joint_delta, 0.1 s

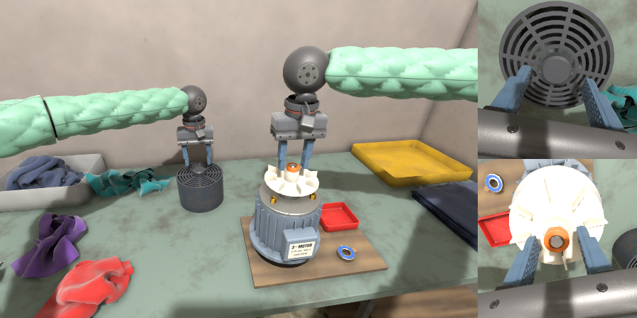R joints -46 112 62 132 110 -90 72, 542 -324 280, 0 0 -100, 22 98 0, 46. L joints 99 10 -97 79 99 -86 55, 833 -149 161, 0 0 -100, 22 98 0, 62. Torso joints 623. Camera 148 -37 567, 81 -31 -50, -36 -93 0

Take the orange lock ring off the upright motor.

R500500499499500501499462
